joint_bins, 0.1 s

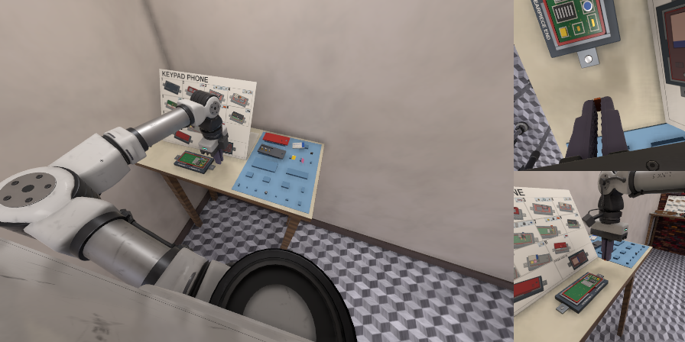R joints -88 103 91 106 78 85 -102, 642 279 60, 1 0 -100, 100 -9 1, 6. Torso joints 567. Camera 244 20 531, 62 17 -77, 27 -96 0

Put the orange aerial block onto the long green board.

130 126 129 116 129 130 137 16 128
